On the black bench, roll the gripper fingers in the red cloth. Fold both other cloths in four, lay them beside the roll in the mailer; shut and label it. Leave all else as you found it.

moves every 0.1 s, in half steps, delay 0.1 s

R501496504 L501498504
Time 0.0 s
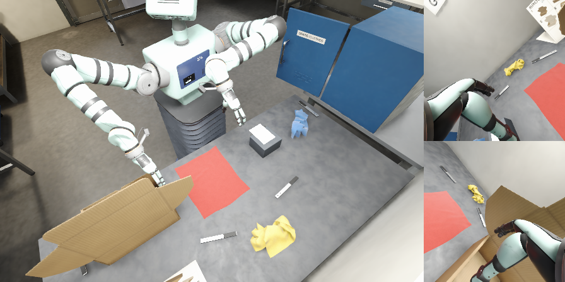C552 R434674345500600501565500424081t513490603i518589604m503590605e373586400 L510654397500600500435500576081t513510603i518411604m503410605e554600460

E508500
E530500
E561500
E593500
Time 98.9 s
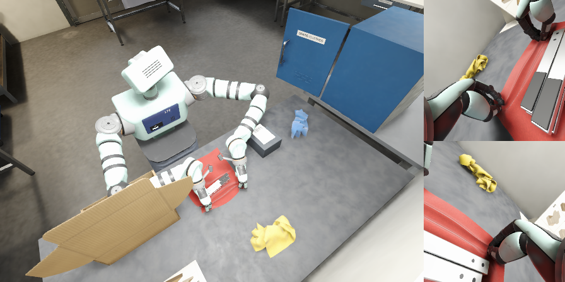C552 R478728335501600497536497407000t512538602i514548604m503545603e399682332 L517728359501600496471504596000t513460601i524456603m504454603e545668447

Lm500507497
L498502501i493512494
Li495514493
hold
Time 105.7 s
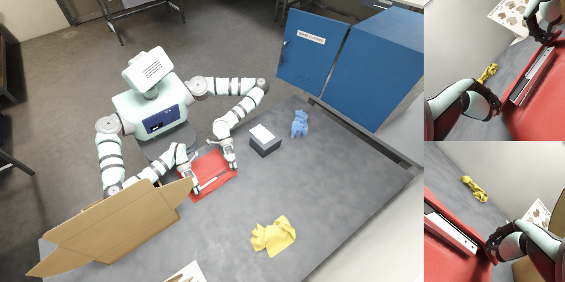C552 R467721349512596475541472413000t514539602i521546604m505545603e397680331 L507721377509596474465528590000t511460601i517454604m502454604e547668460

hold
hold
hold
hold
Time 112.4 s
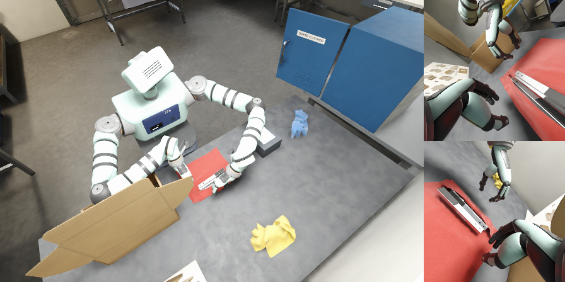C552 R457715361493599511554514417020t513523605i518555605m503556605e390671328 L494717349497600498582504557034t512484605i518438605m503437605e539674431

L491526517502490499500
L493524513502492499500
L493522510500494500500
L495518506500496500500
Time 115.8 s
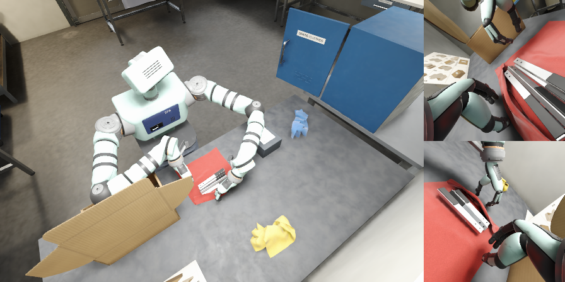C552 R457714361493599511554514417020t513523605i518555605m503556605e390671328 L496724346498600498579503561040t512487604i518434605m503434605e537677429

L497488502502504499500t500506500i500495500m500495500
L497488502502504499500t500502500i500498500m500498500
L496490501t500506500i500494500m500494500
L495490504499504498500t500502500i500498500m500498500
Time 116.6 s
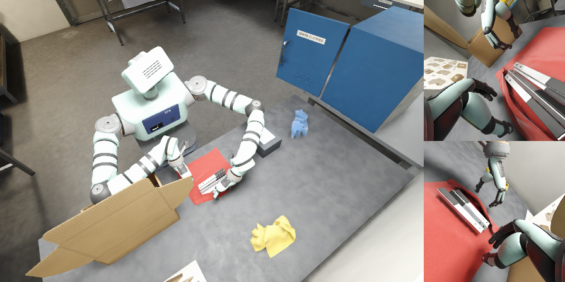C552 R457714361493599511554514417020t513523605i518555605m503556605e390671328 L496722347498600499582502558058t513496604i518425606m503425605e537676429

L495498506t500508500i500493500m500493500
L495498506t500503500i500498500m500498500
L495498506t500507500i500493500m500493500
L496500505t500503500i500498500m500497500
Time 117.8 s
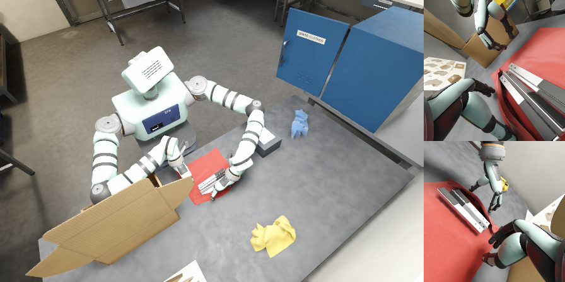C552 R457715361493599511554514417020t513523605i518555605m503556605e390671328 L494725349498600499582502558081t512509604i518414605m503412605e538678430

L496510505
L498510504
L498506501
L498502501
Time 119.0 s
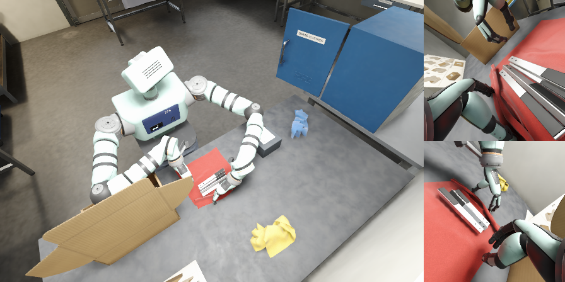C552 R457715361493599511554514417020t513523605i518555605m503556605e390671328 L496728346498600499582502558081t513511603i518414605m503412605e536680427

L509500488t499497501
L509500488
L506500488t498497501m501500500
L506500488
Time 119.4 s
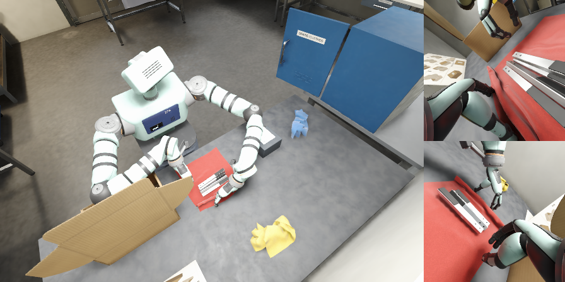C552 R457714361493599511554514417020t513523605i518555605m503556605e390671328 L498728343499600499582502558081t514510603i518414605m503412605e534680425

L509500488
L509500488t498497501
L507500487m499500500
L507500490t498497501
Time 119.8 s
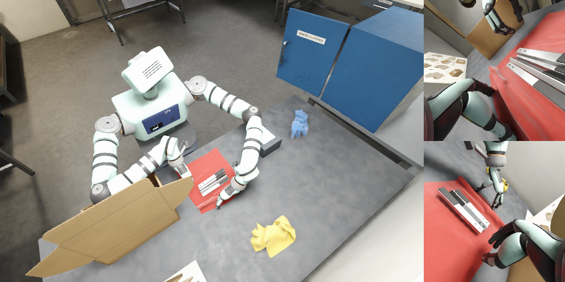C552 R457714361493599511554513417020t513523605i518555605m503556605e390671328 L500728340499600499582501558081t513510604i518414605m504412605e533680423

L505496494
L502490496
L500484497
L498482501t501500500
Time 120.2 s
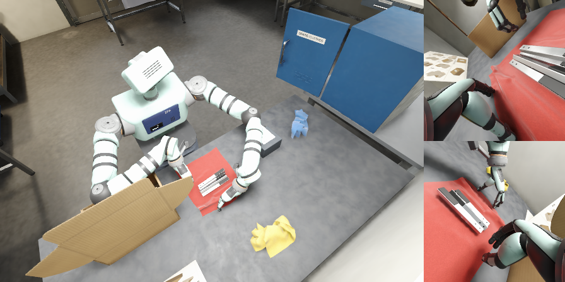C552 R457715361493599511554514417020t513523605i518555605m503556605e390671328 L501727338499600499582501558081t511508604i518414605m503412605e532680422

L498484504t501502500
L498488504
hold
hold
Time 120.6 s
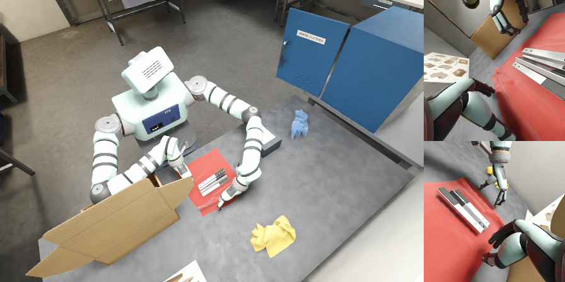C552 R457714361493599511554513417020t513523605i518555605m503556605e390671328 L501725338499600499582502558081t512508604i518414605m503412605e533679422

hold
R501498502t500499500i500501500m500501500
R504498502t500497500i500503500m500502500 Lt501499501i499500500m500502500
R510496503499500498500t500496500i500504500m500503500
R514496502496500498500t500498500i500502500m500502500 Lt500497501i500501500m500502500
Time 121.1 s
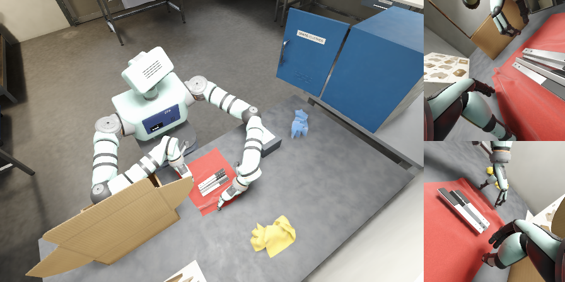C552 R458715361493599511554513417022t513522605i518557605m503557605e391671328 L501725338498600499582502558081t513509604i518414605m503413605e533679422

R516498501496500498500t500496500i500504500m500505500 L498496501500502500500t500496501i500502500
R517498502496498498500t500498500i500502500m500502500 Lt500488503i500507502m500504501
R517496502495498496500t500494500i500506500m500506500 Lt500498500i500502500m500503500
R516496501t500498500i500502500m500501500 Lt500494501i500505501m500503500
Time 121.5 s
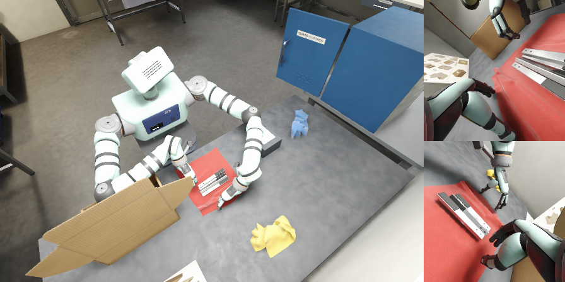C552 R462715361494599508555510417030t513518605i518561605m503561605e394671329 L501725338498600499582502557073t513502606i517417606m503415606e532679422

R517498502498500497500t500493500i500506500m500506500 L500496503t500504499i500498499
R517498502495500496500t500498500i500501500m500501500 L500496503500502500500t500500499i500497499m500503500
R517496502495500496500t500493500i500506500m500507500 Lm500503500
R517496502496500495500t500499500i500501500m500501500 Lm500504500
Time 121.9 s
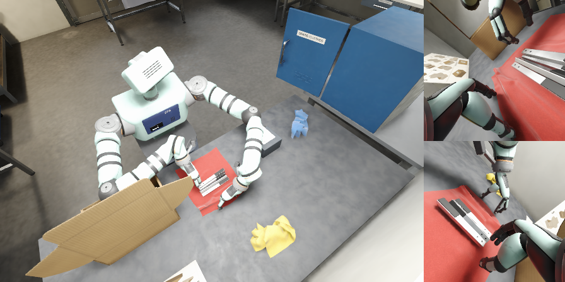C552 R466715361496600505555506417039t513514605i518565605m503565605e398671330 L501724338498600499583502556069t513502605i517421607m503418605e532679422

R516498501498500497500t500494500i500507500m500507500 Lt500498500
R516498501496500498500t500498500i500501500m500501500 Lt500497500i500499498m500504500
R517496502495500496500t500493500i500507500m500507500e513516507 L497496502500502500500i500496499m500501500
R517498502t500498500i500502500m500502500e513516507 Lt500489501i500501500m500503500
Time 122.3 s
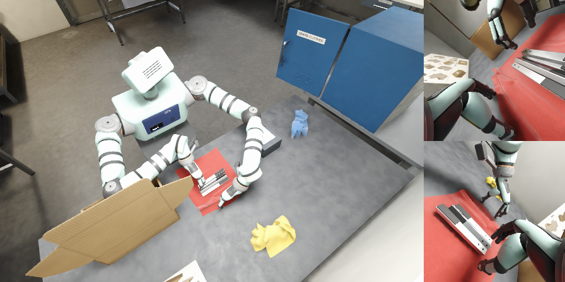C552 R470715360498600502555503416048t512509605i518570605m503570605e401673332 L501724338498600499583502556065t513499605i517420607m503422605e532679422

R514498502496500498500t500493500i500507500m500507500 Lt500498500i500498499
R514498502495498496500t500497500i500503500m500503500 L500498503t500498500i500505499m500504500
R518500504t500492500i500508500m500508500 L500496503498502501500t500504500i500505500m500501500
R522502503498500497500t500496500i500503500m500503500 Lt500494500i500502501m500503500
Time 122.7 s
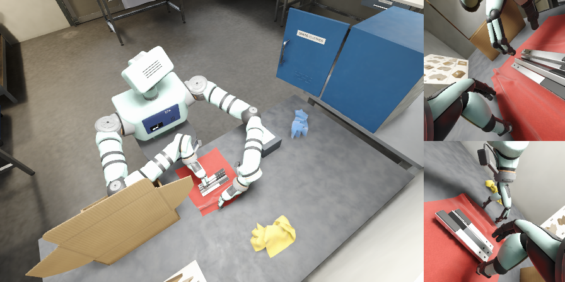C552 R474715360500600500555500417059t512504605i518575605m503575605e404674333 L501724338498600499583502555059t513495605i517422606m503425605e532679422

R531504504t500492500i500507500m500507500 Lt500501500i501500500
R539508508t500496500i500503500m500504500 Lt500500499i501505499m500505500
R537512509t500494500i500506500m500506500 Lt500500499
R530516507 Li500508499m500504500
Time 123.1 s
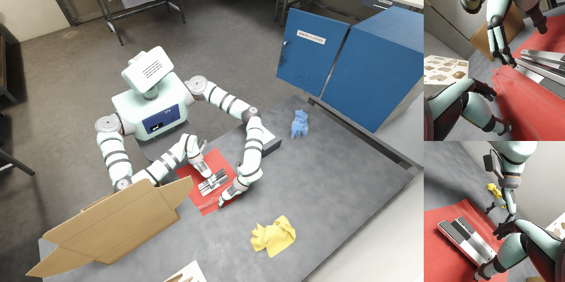C552 R482717361500600499555499417073t512496605i518582606m503582606e410676337 L501724339498600499584503555055t513495605i518426606m504429605e532679422

R516516505 L498496501500502500500t500496500i500504500
R505516504 Lt500495500i500505500m500503500
R500518503
R498520501 L497496502t500494500i500504500m500503500
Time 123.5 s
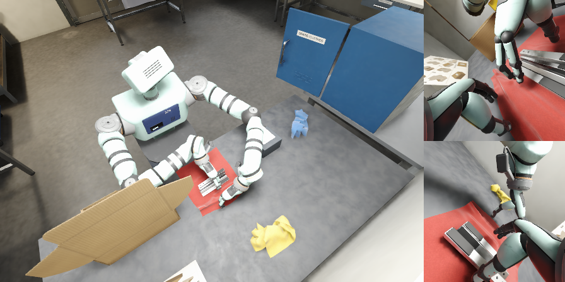C552 R486721362501600499555499417079t512493604i518586605m503585605e412680338 L501724339497600499584503554046t513491605i518432605m504432606e532679422

R498518501 Lt500499500i500502500
R497516502 L498496501500502500500t500497500i500503500
R498512501 Lt500489499i499508499m500505499
R498506501 Lt500498500i500502500m500502500
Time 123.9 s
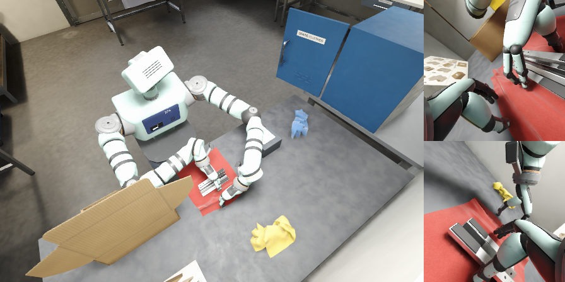C552 R486725362501600499555499417079t512493604i518586605m503585605e412682338 L501724339497600499585503553041t513488605i518435605m504434606e532679422

Li500499500m500501500
R497498500 Lm500498500
hold
Lm500499500
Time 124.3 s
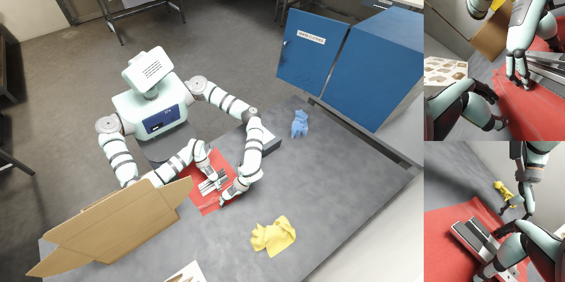C552 R486727362501600499555499417079t512493604i518586605m503585605e411683339 L501724339497600499585503553037t513485605i518436605m504435605e532679421

Rt500502500i500499500m500499500
Rt500503501i499500500
Rt500508502i500497501m500498500
Rt500501500i500501500m501500500
Rt500504501i500497501m500499500
Rt500497499i500501500m500498500
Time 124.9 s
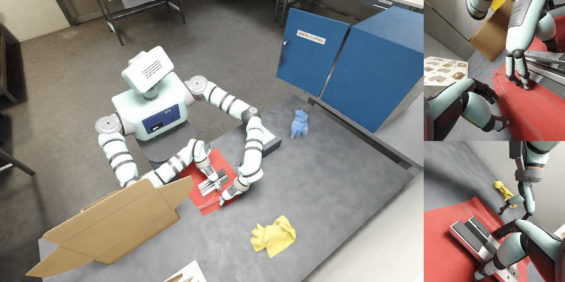C552 R486727362501600499555499417073t512498606i518584606m503584605e411683339 L501724339497600499585503553037t513485605i518436605m504435605e532679421

R500496500t500499499i500498500
Ri500499499
Ri500499499
Ri500502499
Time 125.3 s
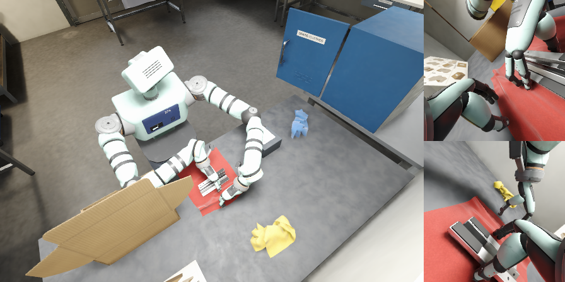C552 R486727362501600499555499417071t512497605i518580607m503582605e412683339 L501724339497600499585503553037t513485605i518436605m504435605e532679421

Rt500501500i500503498m500498500
Ri500507498m500499500
R497498500t500506501i500504499m500498500
Rt500501500i500503498m500499500
Ri500501499
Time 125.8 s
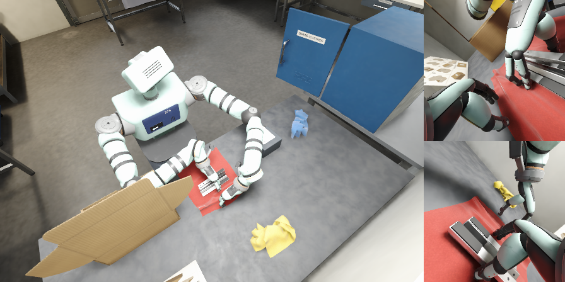C552 R486727361501600499555498417068t513500605i517581607m503580605e411683339 L501724339497600499585503553037t513485605i518436605m504435605e532679421

R498496501i500502499
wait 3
Rt500503501i500506499m500499500
Rt501500500m500500499
Rt500499500i500503499m500500499
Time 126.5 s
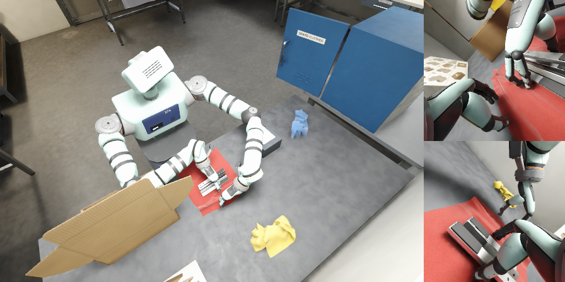C552 R486727361501600499555498417068t512500605i517582606m503580605e411683339 L501724339497600499585503553037t513485605i518436605m504435605e532679421

Ri500499499m500501500
Ri500497500
Rt500502500i500497500m500498501
Rt500501500m500499500
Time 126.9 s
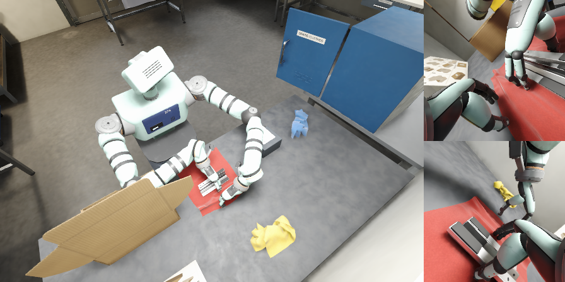C552 R486727361501600499555498417068t513499605i517581606m503580605e411683339 L501724339497600499585503553037t513485605i518436605m504435605e532679421

Rt500503500m500498500
Rt500500499
Rt500501500i500501500
Rt500505500i500497500m500497500
Rt500502500m500498500
R499496498t500501500
Rt500501500i501498500m500498500
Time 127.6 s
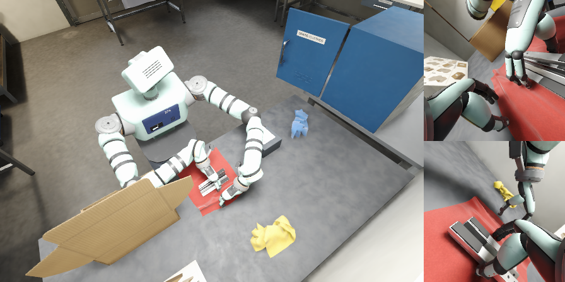C552 R486727361501600499555498417061t513503605i517577606m503577605e411683339 L501724339497600499585503553037t513485605i518436605m504435605e532679421

Ri501498500
R498498501
Rt500504500i499500500m500499500
Rt500509500i499497500m500497500
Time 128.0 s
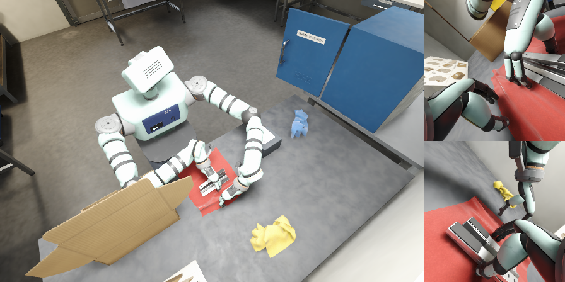C552 R486727361501600499555498417059t513504605i518576606m503575605e411683339 L501724339497600499585503553037t513485605i518436605m504435605e532679421

Rt500506500i500498500m500498500
R497496500t500506500i500497500m500498500
R499496498t500502500i501500500
Rt500504500i500499500
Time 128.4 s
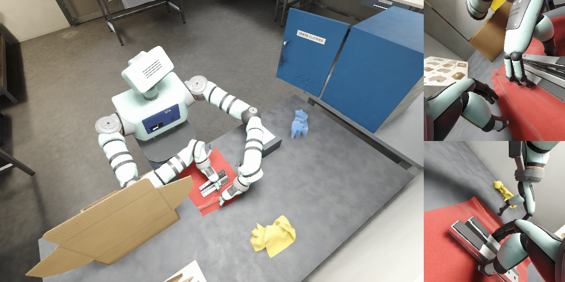C552 R486727361501600499555498417052t513509605i518573606m503573605e411683338 L501724339497600499585503553037t513485605i518436605m504435605e532679421

hold
R498496501t500505500i500497500m500496500
R500496500t500506500i500496500
hold
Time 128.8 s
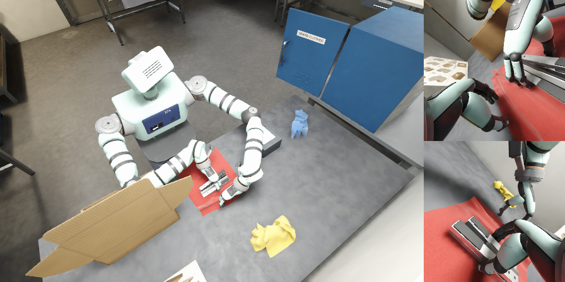C552 R487727361501600499555499417050t513509605i518572606m503572605e411683339 L501724339497600499585503553037t513485605i518436605m504435605e532679421

Rt500507499i500496499m500496499
Ri500497499m500496499
R497498500t500505499i500497499
Rt500504500i500498500m500497500
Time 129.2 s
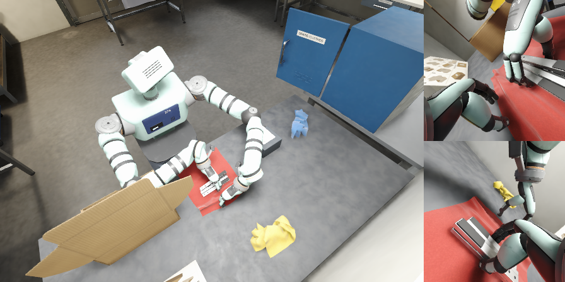C552 R487727360501600499555499417044t513513604i518569605m503569605e411684339 L501724339497600499585503553037t513485605i518436605m504435605e532679421

R499496498t500506499i500498500
hold
Rt500508499i500496500m500495500
Ri500495500
hold
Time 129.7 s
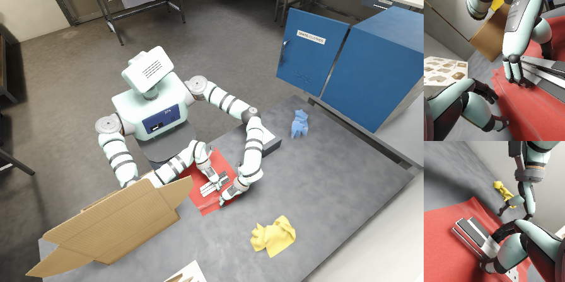C552 R487727360501600499555498417043t513512604i518568605m503568606e411684339 L501724339497600499585503553037t513485605i518436605m504435605e532679421

Rt500506500i500497500m500496500
R498496501t501508499i500497500m500496499
Rt501509499
hold
Ri500496500
R497496500
Rt500509499
hold
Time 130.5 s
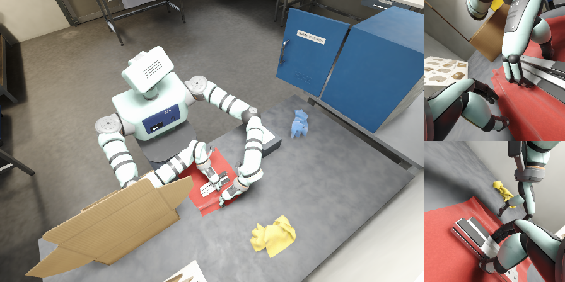C552 R487727360501600499555498417043t513513604i518568605m503568605e411683338 L501724339497600499585503553037t513485605i518436605m504435605e532679421

hold
hold
hold
hold
hold
hold
hold
hold
hold
hold
hold
hold
hold
hold
hold
hold
hold
hold
hold
Rt499509499
hold
hold
hold
hold
hold
hold
hold
hold
hold
hold
Rt500508499
hold
hold
Rt500509499
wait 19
Rt500504500i500498500m500498500
Rt500501500i500499500m500499500
Rt500499500i500501500m500501500
Rt500499500i500502500m500502500
Rt500498500i500503500m500503500
Rt500497500i500503500m500503500
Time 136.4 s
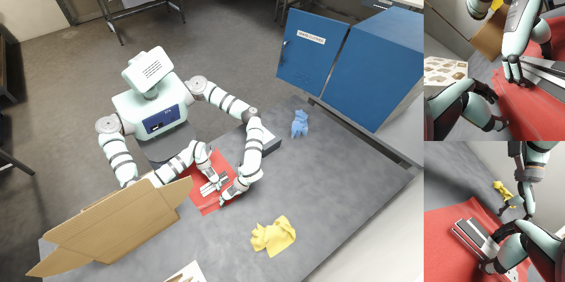C552 R487727360501600499555498417047t513510605i518570605m503570605e411683338 L501724339497600499585503553037t513485605i518436605m504435605e532679421

Rt500496500i500503500m500503500
Rt500496500
Ri500501500
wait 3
R498492501 L498498504
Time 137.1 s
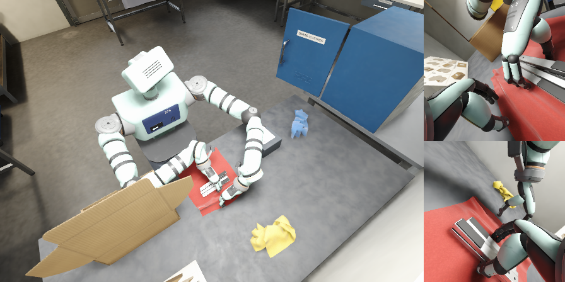C552 R487727360501600499555498417054t513506605i518573606m503573605e411683338 L501724339497600499585503553037t513485605i518436605m504435605e532679421

R498484501
R498474501e502494499 L497498502
R497466502t500501500e502490499 L497500502
R488464501i500499500m500499500
